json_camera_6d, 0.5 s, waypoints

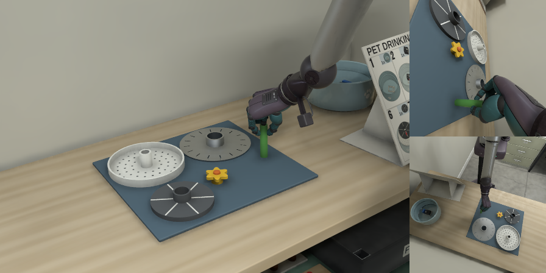R 144 -12 1233, 9 55 83, -99 -1 12, 4, tips 15 32 125, 15 60 126, 7 43 68, -10 40 61, -20 39 55. Base. Camera 636, -5 -89 -45
{"arm": {"position": [0.144, -0.012, 1.233], "rotation": [-0.069, 0.834, -0.547, -0.993, -0.007, 0.116], "gripper": 0.004, "thumb": [0.015, 0.032, 0.125], "index": [0.015, 0.060, 0.126], "middle": [0.007, 0.043, 0.068], "ring": [-0.010, 0.040, 0.061], "little": [-0.020, 0.039, 0.055]}, "base": [0.000, 0.000, 0.000]}

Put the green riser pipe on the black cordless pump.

{"arm": {"position": [0.146, -0.013, 1.234], "rotation": [-0.069, 0.834, -0.548, -0.993, -0.006, 0.116], "gripper": 0.000, "thumb": [0.016, 0.047, 0.121], "index": [0.017, 0.046, 0.122], "middle": [0.007, 0.044, 0.064], "ring": [-0.010, 0.041, 0.057], "little": [-0.021, 0.040, 0.052]}, "base": [0.000, 0.000, 0.000]}
